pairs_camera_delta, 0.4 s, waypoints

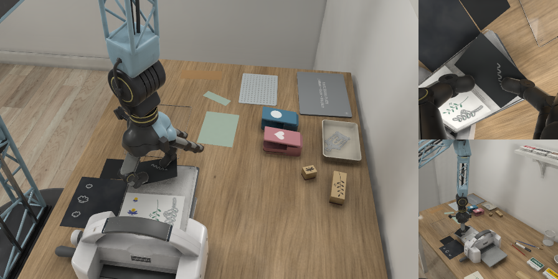R -132 78 949, 2 70 71, 70 -52 49, 40, tips 0 -33 157, 30 125 157, 0 31 160, -30 123 159. Camera 1557, -1 -71 -70

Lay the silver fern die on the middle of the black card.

position x=+2 y=-2 z=-1 grip=-1 thumb thumb_x=+0 thumb_y=+0 thumb_z=+0 index index_x=+0 index_y=+0 index_z=+0 middle middle_x=+0 middle_y=+0 middle_z=+0 ring ring_x=+0 ring_y=+2 ring_z=-2
